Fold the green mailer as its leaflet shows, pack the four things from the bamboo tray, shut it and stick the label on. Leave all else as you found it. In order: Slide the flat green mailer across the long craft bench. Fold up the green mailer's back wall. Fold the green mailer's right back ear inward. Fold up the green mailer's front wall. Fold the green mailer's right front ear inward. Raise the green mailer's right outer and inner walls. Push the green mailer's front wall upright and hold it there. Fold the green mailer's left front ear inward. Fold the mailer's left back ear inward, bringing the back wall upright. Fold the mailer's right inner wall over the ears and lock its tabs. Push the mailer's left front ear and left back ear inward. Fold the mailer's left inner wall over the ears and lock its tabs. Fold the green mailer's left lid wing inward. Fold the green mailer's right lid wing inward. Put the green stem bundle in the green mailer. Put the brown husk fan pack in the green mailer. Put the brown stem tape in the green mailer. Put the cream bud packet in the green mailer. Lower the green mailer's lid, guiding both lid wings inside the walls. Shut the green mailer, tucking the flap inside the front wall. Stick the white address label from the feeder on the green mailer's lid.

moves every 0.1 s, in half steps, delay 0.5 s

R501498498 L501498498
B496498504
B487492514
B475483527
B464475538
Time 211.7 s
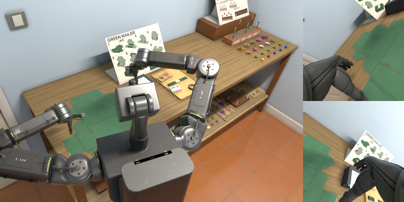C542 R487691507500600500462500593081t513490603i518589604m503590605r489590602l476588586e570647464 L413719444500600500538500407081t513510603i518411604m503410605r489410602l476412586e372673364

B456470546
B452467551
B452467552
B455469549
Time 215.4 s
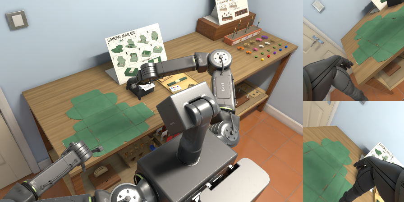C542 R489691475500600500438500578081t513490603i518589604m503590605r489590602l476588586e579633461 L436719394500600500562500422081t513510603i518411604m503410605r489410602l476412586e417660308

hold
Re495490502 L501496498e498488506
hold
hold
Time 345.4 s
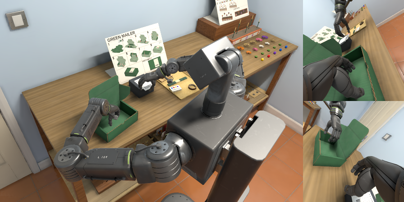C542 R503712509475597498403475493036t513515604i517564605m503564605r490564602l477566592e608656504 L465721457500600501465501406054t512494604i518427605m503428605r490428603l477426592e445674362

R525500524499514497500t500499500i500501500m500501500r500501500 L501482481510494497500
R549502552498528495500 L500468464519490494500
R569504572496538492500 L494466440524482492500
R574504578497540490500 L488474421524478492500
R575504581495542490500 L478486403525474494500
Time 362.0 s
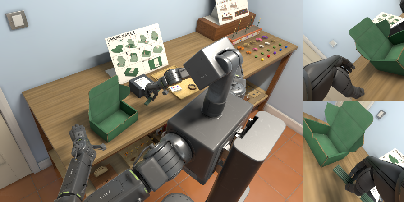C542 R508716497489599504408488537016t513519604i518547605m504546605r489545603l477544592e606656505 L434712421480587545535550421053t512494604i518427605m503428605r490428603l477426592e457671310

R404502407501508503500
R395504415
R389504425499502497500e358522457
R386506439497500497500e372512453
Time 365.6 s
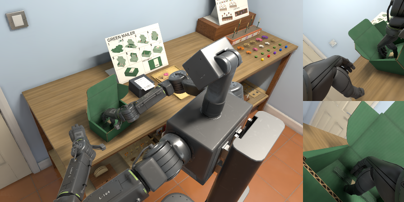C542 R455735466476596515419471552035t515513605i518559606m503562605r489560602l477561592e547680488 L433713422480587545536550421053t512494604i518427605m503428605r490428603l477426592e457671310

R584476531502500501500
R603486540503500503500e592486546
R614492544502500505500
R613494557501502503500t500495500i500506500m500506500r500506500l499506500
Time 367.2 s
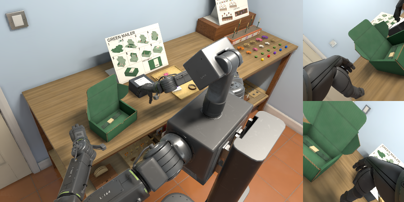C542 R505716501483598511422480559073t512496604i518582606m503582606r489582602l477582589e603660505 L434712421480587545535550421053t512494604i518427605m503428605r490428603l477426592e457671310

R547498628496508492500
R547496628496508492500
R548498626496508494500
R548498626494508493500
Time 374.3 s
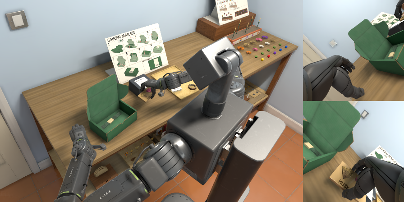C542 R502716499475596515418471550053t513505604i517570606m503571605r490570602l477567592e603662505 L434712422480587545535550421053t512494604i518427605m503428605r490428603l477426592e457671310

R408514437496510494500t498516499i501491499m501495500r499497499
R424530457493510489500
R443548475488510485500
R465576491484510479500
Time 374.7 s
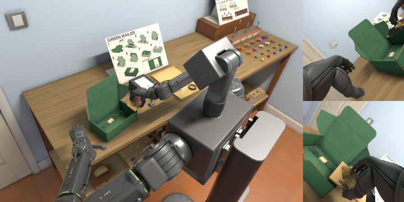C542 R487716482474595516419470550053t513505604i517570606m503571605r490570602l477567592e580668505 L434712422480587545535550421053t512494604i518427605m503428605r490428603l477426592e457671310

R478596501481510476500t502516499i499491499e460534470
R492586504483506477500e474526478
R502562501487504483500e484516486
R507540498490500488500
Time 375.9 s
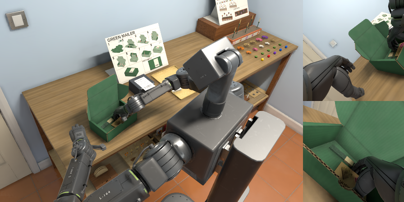C542 R471739472499600501421499561054t511504604i519571605m504571606r489568601l477567592e555678494 L434712421480587545535550421053t512494604i518427605m503428605r490428603l477426592e457671309

Rt502493500i499504500r501511501
Rm499502500r501509500l500505498
Rt503496499r501502500
Rt502498499r500499500l499502499
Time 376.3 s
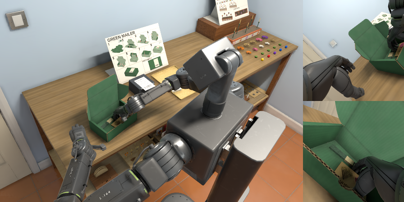C542 R471739472500600501421499561059t511503605i519574605m504575606r489569601l477572592e555678494 L434712421480587545535550421053t512494604i518427605m503428605r490428603l477426592e457671310

R504498501t502500500i500498500m499501500
R501474503505500508500t501507501i500495501m500499501
R501446504513500517500t501510501i500494501
R502422501517498523500t500499500i500502500m500501500e513476516
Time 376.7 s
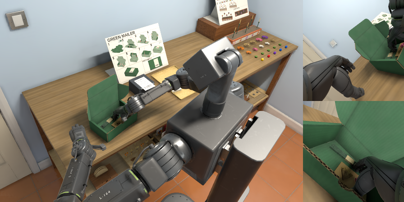C542 R471739472500600501421499561066t511499605i518578605m504577605r490582602l478578590e555678494 L434712421480587545535550421053t512494604i518427605m503428605r490428603l477426592e457671310

R507416498516496525500t500495499e517470519
R513422498515492523500
R521430501514492520500m500501500
R535444509512492515500
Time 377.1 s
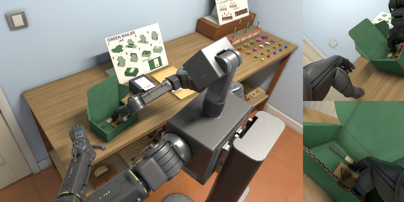C542 R471737472497600502421497561060t513503605i518575606m503577605r489580602l477577591e555678494 L434712421480587545535550421053t512494604i518427605m503428605r490428603l477426592e457671310

R549458518509492512500
R566472529507492509500
R581482540505490508500t500501500i500499500m500499500r500498500l500502499e598478529
R590490563502488501500t500505500
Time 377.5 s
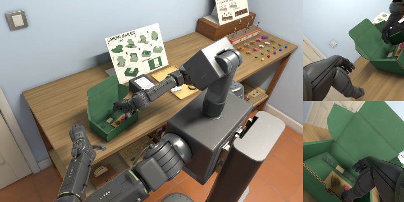C542 R472722472482598512421478557065t513500605i518578606m503578605r489580602l477577591e560672498 L434712421480587545535550421053t512494604i518427605m503428605r490428603l477426592e457671309

R590496586498486495500t500501500
R591500601494486487500l499503499
R591498606494484487500
R594498603494486487500e626452493
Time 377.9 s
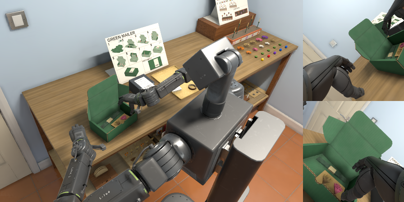C542 R482717476475595516420470552065t513500605i518578606m503578605r489579602l477577591e572670503 L434712421480587545535550421053t512494604i518427605m503428605r490428603l477426592e457671309

R598498598495486490500e617456483
R605498592495488490500e611462475
R609498585497490490500e605470468
R613498582497490490500
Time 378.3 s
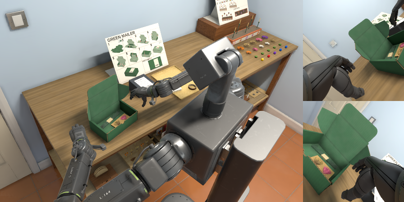C542 R495716490478597513415474546063t513502605i518577606m503577605r489578602l477577591e589665506 L434712421480587545535550421053t512494604i518427605m503428605r490428603l477426592e457671309

R613498580496490492500
R613498580496490492500
R613498580496490492500
R612498579497490490500
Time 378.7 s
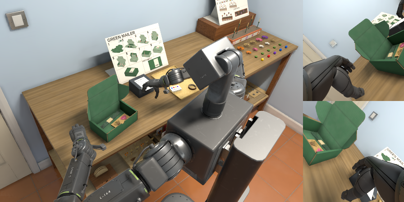C542 R515716508484598508409482538063t513502605i518577606m503577605r489578602l477579590e615656502 L434712422480587545535550421053t512494604i518427605m503428605r490428603l477426592e457671310

R613500580497490490500
R612500579497490490500
R612498579497488490500
R612498579497488490500
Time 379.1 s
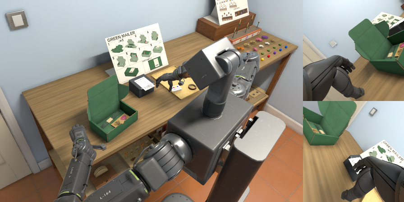C542 R532716520488599506407487534063t513502605i518577606m503577605r489578602l477579590e627654496 L434712422480587545535550421053t512494604i518427605m503428605r490428603l477426592e457671310

R612498579496488492500
R612498579496490492500
R605498575496490492500
R575498551
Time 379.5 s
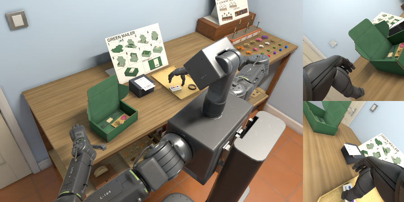C542 R553716536494600503404493528063t513502605i518577606m503577605r489578602l477579590e637653489 L434712422480587545535550421053t512494604i518427605m503428605r490428603l477426592e457671310

hold
hold
hold
R501498498
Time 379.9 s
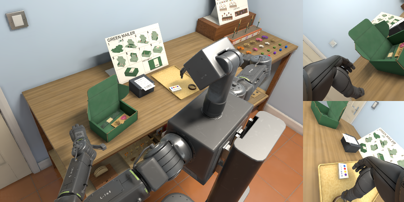C542 R573716550498600500402498522063t513502605i518577606m503577605r489578602l477579590e638653489 L434712422480587545535550421053t512494604i518427605m503428605r490428603l477426592e457671310

hold
R503514499
R505538498
R507562498501500498500
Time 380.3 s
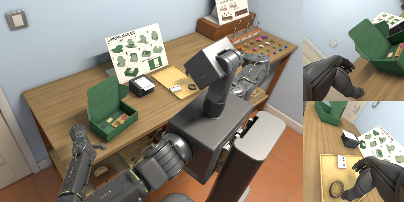C542 R578716553499600499402499520063t513502605i518577606m503577605r489578602l477579590e637653489 L434712422480587545535550421053t512494604i518427605m503428605r490428603l477426592e457671310

R509572499
R509576499
R510576497
R508570496502500501500
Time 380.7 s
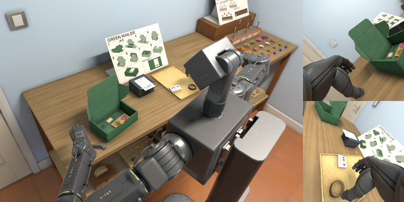C542 R578719553499600499402500520063t513502605i518577606m503577605r489578602l477579590e636653490 L434712422480587545535550421053t512494604i518427605m503428605r490428603l477426592e457671310

R507558498503500503500
R504540499
R501520498501500503500
hold
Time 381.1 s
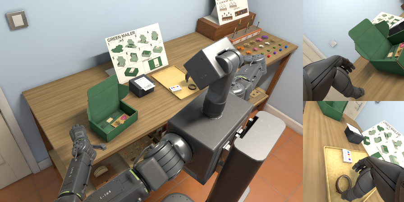C542 R579730553500600499402500520063t513502605i518577606m503577605r489578602l477579590e634654492 L434712422480587545535550421053t512494604i518427605m503428605r490428603l477426592e457671310

Rt500506500i500496500m500494500r500493500l500495501
R503508499t500512500i500490500m500489500r500488500l500489501
Rt500513500i500490500m500488500r500487500l500488501
Rt500514500i500489499m500488500r500495500l500491499
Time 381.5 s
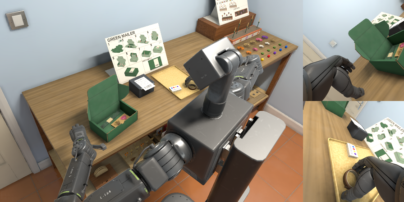C542 R580739553499600500402499520064t513501604i518577606m503577605r489578602l477579590e630657494 L434712422480587545535550421053t512494604i518427605m503428605r490428603l477426592e457671310

Rt500513500i500496500m500495500r500496500l500497500
Rt501513500i500495500m500496500l500499500
Rt501505500i500499500m500499500r500496500l500497500
Rt501510500i500496499m500497499
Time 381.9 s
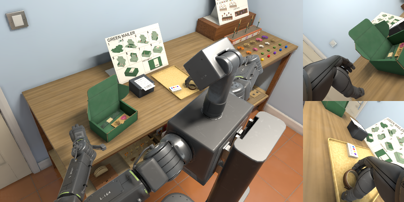C542 R580739553499600500402499521055t512503604i518571606m503569605r489567602l477568592e630657494 L434712421480587545535550421053t512494604i518427605m503428605r490428603l477426592e457671310

Rt501516499i500494499m500496499
Rt501518499i500494499
R501502498t501518499i500494500m500495500r500498500l500499500
R499490497t501518499i500493500
R498464499t501518498m500494499r500498500l500498500
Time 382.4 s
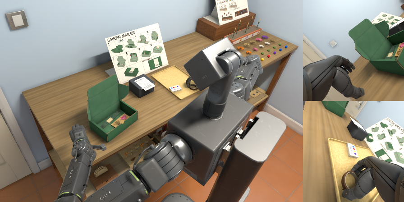C542 R580739553499600500402499520048t512504604i518565605m503565605r489562602l477563592e630657494 L434712421480587545535550421053t512494604i518427605m503428605r490428603l477426592e457671310

R498424499i499491499m501493499r500498500
R501392498500500500500
R502378494501500498500
R501398496
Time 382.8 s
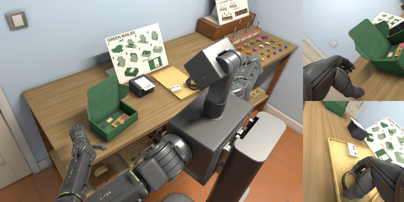C542 R580739553499600500402499520044t512507604i518564605m503564605r490560602l477561592e630657494 L434712421480587545535550421053t512494604i518427605m503428605r490428603l477426592e457671310

R501438498499500497500
hold
hold
hold
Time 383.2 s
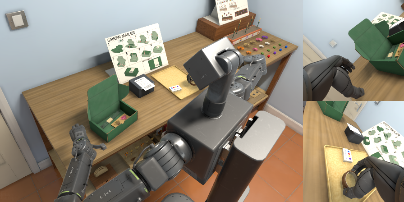C542 R580724553499600500402499520043t513509604i517564606m504564606r489559602l477560592e636654490 L434712422480587545535550421053t512494604i518427605m503428605r490428603l477426592e457671310

hold
hold
R501498498
hold
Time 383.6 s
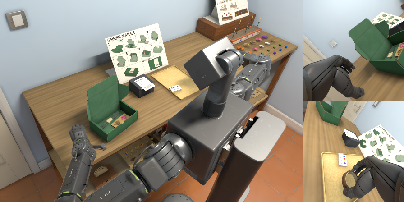C542 R580717553500600500402500520043t513509604i517564606m504564606r489559602l477560592e638653489 L434712422480587545535550421053t512494604i518427605m503428605r490428603l477426592e457671310

R501496498t499515499i500491498m500493498
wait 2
R499498497
hold
Rt501517498i500493499
R493498495
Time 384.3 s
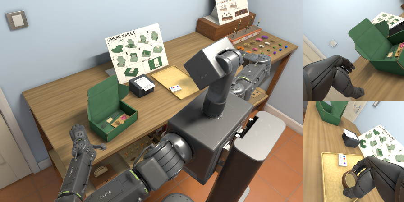C542 R580716553500600500402500520043t512508604i518563605m503564605r489559602l477560592e637653489 L434712422480587545535550421053t512494604i518427605m503428605r490428603l477426592e457671310

R462498482502498505500
R425498466502498511500
R398498452503496514500
R388498446503496516500
R389498438503496514500
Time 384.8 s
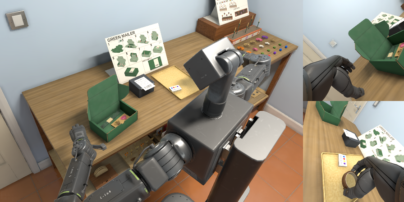C542 R579716553500600500402500520042t511508604i518563605m503564605r489558602l477560592e637653489 L434712422480587545535550421053t512494604i518427605m503428605r490428603l477426592e457671310

R394498429502496513500t502516498
R399496420500496511500
R403496415500498511500
R405496412501498509500
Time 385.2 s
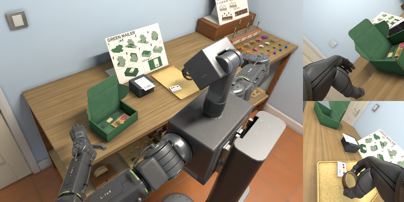C542 R564716547494600501402493518042t511508604i518563605m503564605r489558602l477560592e636653490 L434712422480587545535550421053t512494604i518427605m503428605r490428603l477426592e457671310

R406496412501498509500
R406496412501496509500
R406496412501496509500
R405498410501498509500e448508530
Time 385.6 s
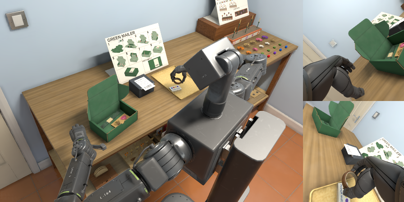C542 R548716536488599502402488516042t512508604i518563605m503564605r489558602l477560592e634653492 L434712422480587545535550421053t512494604i518427605m503428605r490428603l477426592e457671310

R405498410501498509500e440510531
R405496410501498509500e435510532
R406496412501498509500
R406496412501498509500
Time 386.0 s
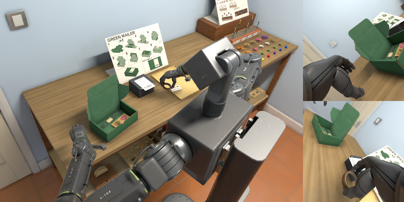C542 R530716520483598503403483515042t513508604i518563605m503564605r489558602l477560592e628655496 L434712422480587545535550421053t512494604i518427605m503428605r490428603l477426592e457671310

R407498411501498509500
R408498409
R410500403
R409500400
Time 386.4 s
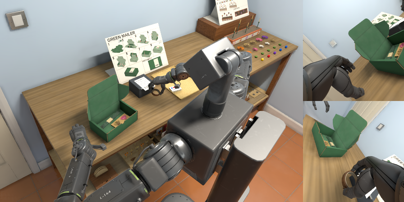C542 R515716507479598503403479514042t513508604i518563605m503564605r489558602l477560592e620656500 L434712422480587545535550421053t512494604i518427605m503428605r490428603l477426592e457671310

R408500402e382540502
R405502404e374532494
R404502407500500500500e369530484
R401502408499500497500e367530473
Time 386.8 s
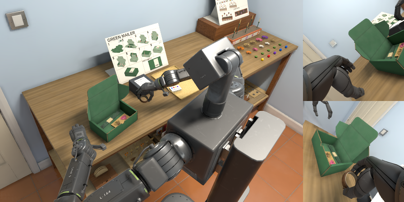C542 R497716490475597503404475512042t513508604i518563605m503564605r489558602l477560592e601664505 L434712422480587545535550421053t512494604i518427605m503428605r490428603l477426592e457671310

R400502412e367526462
R408506419499500497500e381520458
R419514430501498496500
R436528447501500492500
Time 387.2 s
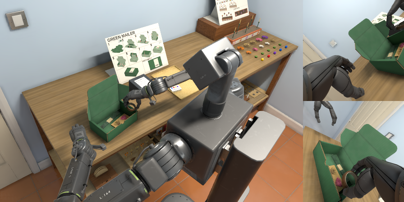C542 R483716475475597503404475512042t513508604i518563605m503564605r489558602l477560592e586669505 L434712421480587545535550421053t512494604i518427605m503428605r490428603l477426592e457671310

R453548466498500487500
R469574485497500480500
R482594498496500477500
R496584501497500478500e473516475
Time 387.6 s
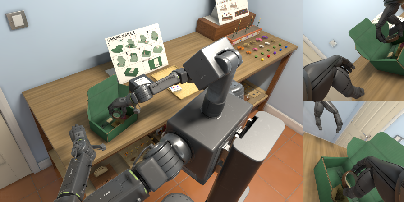C542 R464718459478597502403478513042t513508604i518563605m503564605r489558602l477560592e559674498 L434712421480587545536550421053t512494604i518427605m503428605r490428603l477426592e457671310

R505560498498500482500
R510540495499500485500
R511530493498500489500t500512499i500494499m500495499
R508520495499500491500t500504500i500498500m500498500
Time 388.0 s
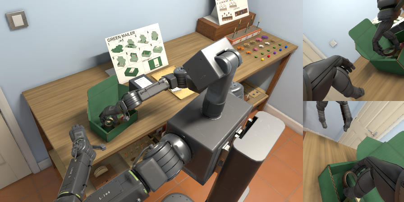C542 R457727455486599501402486513042t513508604i518563605m503564605r489558602l477560592e551676493 L434712421480587545535550421053t512494604i518427605m503428605r490428603l477426592e457671309

Rt500499500i500501500m500501500r500501500l500501500
Rt500499500i500501500m500501500r500502500l500502500
Rt500499500i500502500m500502500r500503500l500503500
Rt500499500i500503500m500503500r500503500l500503500
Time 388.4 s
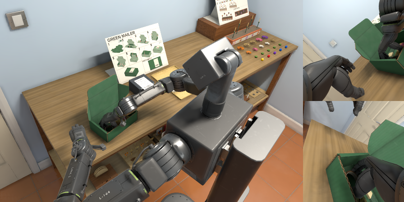C542 R458737454497600500401497513042t513508604i518563605m503564605r489558602l477560592e547678489 L434712421480587545535550421053t512494604i518427605m503428605r490428603l477426592e457671309

Rt500496500i500508500m500508500r500507500l500507500
Ri500510500m500510500r500512500l500512500
Rt500499500i499510500m500509500
Rt500503500i499508499m500507500
Rl500501500
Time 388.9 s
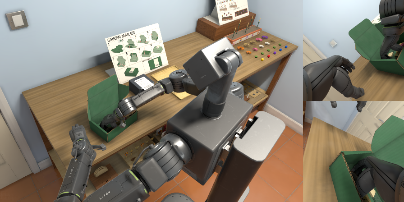C542 R458739454500600500401500513047t513505604i518565605m503565605r489560602l477562592e546679488 L434712421480587545535550421053t512494604i518427605m503428605r490428603l477426592e457671310

Ri500501500
R502496501499500502500i500497500
R498468506502500511500i500496501m500502501
R497434509503500522500m500500501
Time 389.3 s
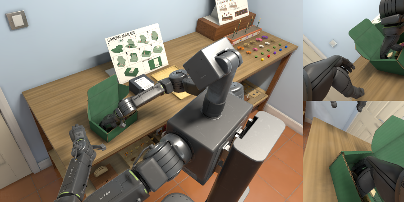C542 R458739454500600500401500513059t512502604i518574605m503574605r489572602l477574592e546679488 L434712421480587545535550421053t512494604i518427605m503428605r490428603l477426592e457671310

R502410507504500529500i500498500m500497500
R509404503502500529500m500496500e531474531
R521414508502500524500
R532430518502500518500
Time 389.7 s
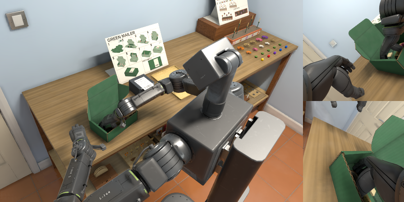C542 R458739454499600500401500513058t513505604i517575605m503577605r489573602l477575592e546679488 L434712421480587545535550421053t512494604i518427605m503428605r490428603l477426592e457671310

R553454536502500513500
R571472556
R590486574501500504500
R601492584501500504500e622478540
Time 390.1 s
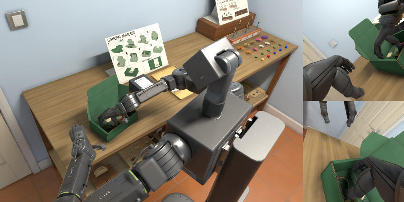C542 R458727455486599502402486513056t513505604i517573605m503574605r489573602l477575592e550677492 L434712421480587545535550421053t512494604i518427605m503428605r490428603l477426592e457671309

R609494587e633474534
R608494589501502503500t500498500i500503500m500503500r500503500l500502499e633466525
R602496593498514499500t500497500i500504500m500504500r500504500l499503499
R596498599496528494500t500497500
